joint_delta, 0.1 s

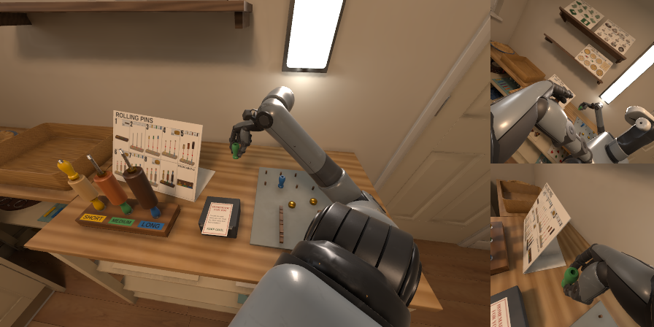R joints -9 52 33 130 65 -92 39, 451 -426 206, 4 33 -94, 95 -31 -7, 4, tips 17 32 123, 25 61 124, 6 45 63, -14 43 56. L joints 16 59 68 114 -39 102 -105, 169 295 547, -27 -93 -24, -96 28 -1, 96, tips 17 13 122, 29 -106 123, 6 -107 125, -18 -107 121. Torso joints 584. Base. Head -49 40. Camera 105 -65 569, 50 -58 -64, -76 -65 0

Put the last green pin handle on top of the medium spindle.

R573537421488501510543496t503511497i499488496m500500500r500500500 Lt500500500 B500500500 E500500
